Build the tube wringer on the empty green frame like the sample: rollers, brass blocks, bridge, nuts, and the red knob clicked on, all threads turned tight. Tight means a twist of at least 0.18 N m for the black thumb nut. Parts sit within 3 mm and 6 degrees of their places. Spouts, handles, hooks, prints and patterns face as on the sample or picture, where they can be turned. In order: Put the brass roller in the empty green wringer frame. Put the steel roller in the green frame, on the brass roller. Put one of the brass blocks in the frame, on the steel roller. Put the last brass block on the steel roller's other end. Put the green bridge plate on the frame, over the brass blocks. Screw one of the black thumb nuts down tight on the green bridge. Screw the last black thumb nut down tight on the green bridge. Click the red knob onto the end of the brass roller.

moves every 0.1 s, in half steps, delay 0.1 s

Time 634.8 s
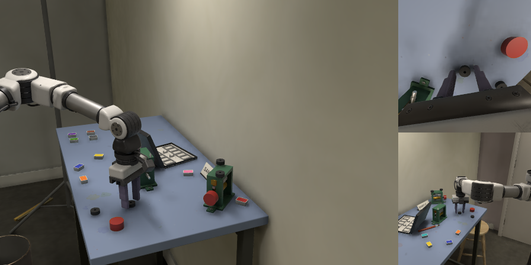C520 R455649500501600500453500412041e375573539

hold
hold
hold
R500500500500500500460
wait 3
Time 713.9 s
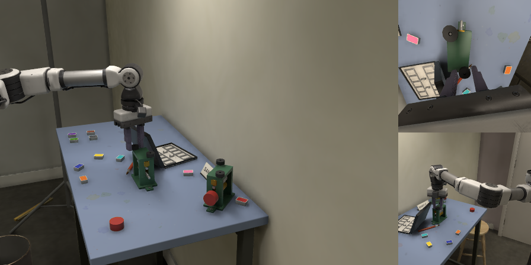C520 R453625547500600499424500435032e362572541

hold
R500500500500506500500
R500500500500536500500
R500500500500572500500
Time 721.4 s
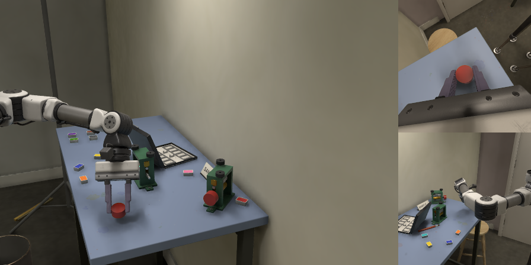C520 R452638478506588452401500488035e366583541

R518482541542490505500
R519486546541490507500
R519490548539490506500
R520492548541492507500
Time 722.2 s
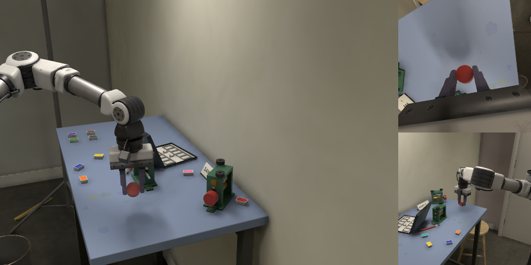C520 R460635497498599511403501475035e382557533

R519496546541490511500e552496478
R519498546541492511500
R519496546541492511500
R517494545540492513500
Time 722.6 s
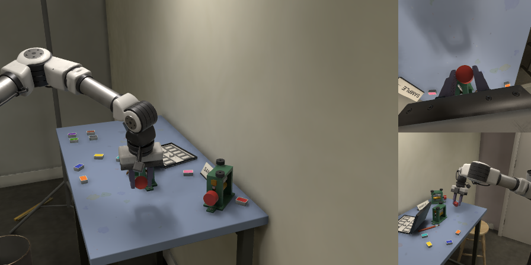C520 R463634505490594534405500470035e393555528

R517494545538490512500
R515494543537492512500
R514494539533492511500
R513494531529494511500
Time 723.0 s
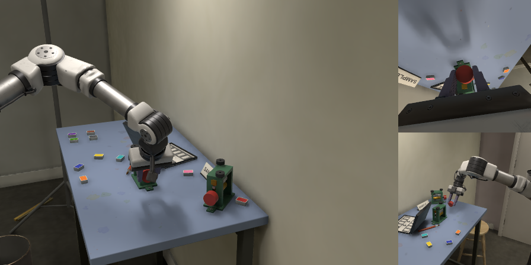C520 R466633514479581555407500464035e404553521

R510496526523494510500
R507496519517496507500
R504498513512498504500
hold
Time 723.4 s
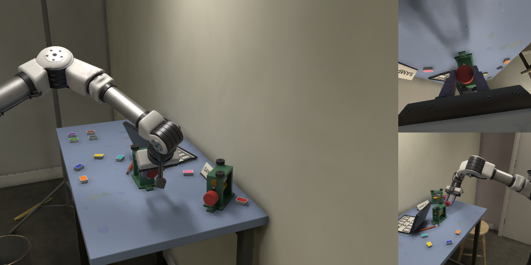C520 R468632518473572564408500461035e409554517

R502500502502500500500
hold
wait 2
R500514500
R500530502
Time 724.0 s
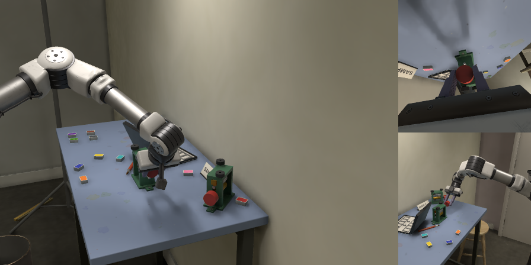C520 R468633518473571565408500461035e410555517

R497542506
R497540508
R494530511
R494518513
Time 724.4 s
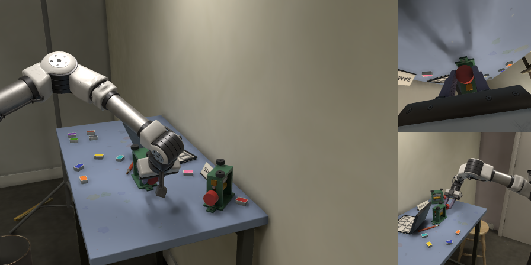C520 R468640520473571565408500461035e411559518

R493508515
R496502513
R493500515
R493500515
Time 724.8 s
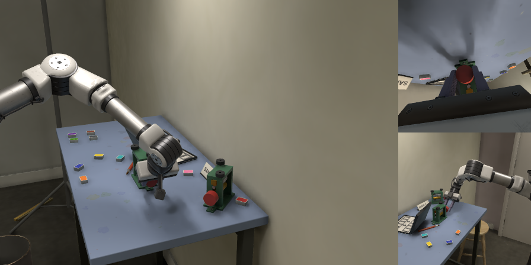C520 R467642522473572565408500461035e409559519

R493502519
R493502517
R493502517
R494504513
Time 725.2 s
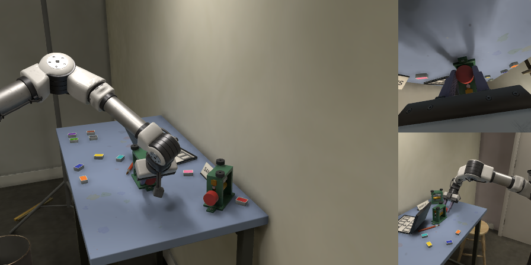C520 R465642525474572565408501462035e407558520

R494504513
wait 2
R496504510
R497502506
R498500502
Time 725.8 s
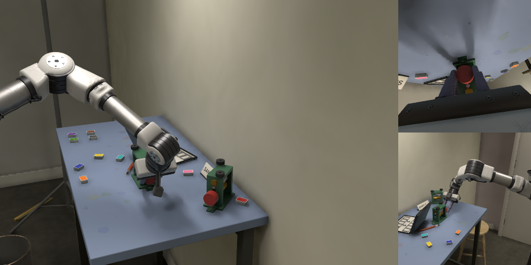C520 R465642525474572565408501462035e407558520

R500500498
R501498496
R501498494
R501498494
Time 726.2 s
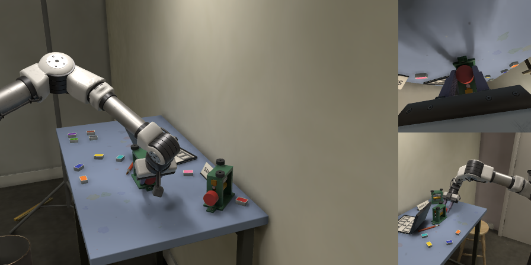C520 R465642525473572565408500461035e407558520

hold
hold
R500498498
R500500500500500500511
R500500502
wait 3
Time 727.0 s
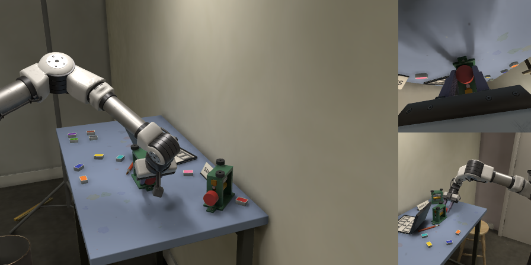C520 R465642525473571565408500462042e407558520

hold
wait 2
R507488483
R514472466
R520454455
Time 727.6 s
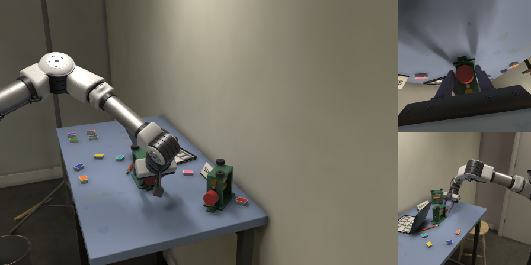C520 R467639522474572565408501462046e409557519

R517444456
R514438464
R511442471
R509452479
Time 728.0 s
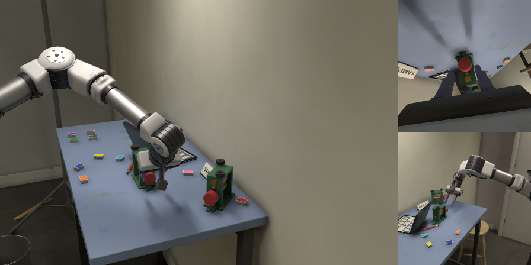C520 R469629515474571565408501462046e410552515

R509464485
R504480490
R501492496
hold
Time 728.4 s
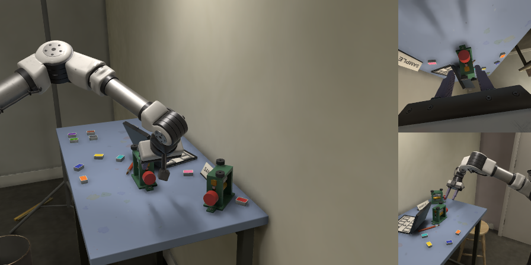C520 R471623513473571565408500462046e411549513

hold
hold
hold
hold
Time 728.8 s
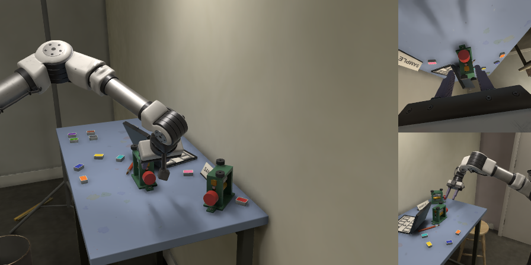C520 R471623513473571565408500462046e411549513

hold
hold
hold
hold
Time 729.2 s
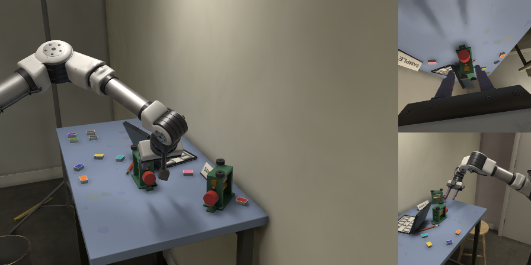C520 R471623513473571565408500462046e411550513

done
